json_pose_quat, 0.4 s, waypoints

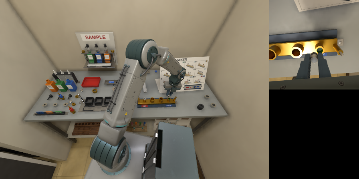R -211 -472 110, 1 1 -100, -97 -24 -1, 14. Base. Head -77 49. Camera -60 74 737, 14 -64 -75, -98 -22 0
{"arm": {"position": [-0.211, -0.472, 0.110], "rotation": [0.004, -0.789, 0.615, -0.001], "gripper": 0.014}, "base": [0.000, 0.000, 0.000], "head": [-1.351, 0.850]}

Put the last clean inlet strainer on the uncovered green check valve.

{"arm": {"position": [-0.225, -0.473, 0.089], "rotation": [0.001, -0.789, 0.615, -0.001], "gripper": 0.000}}
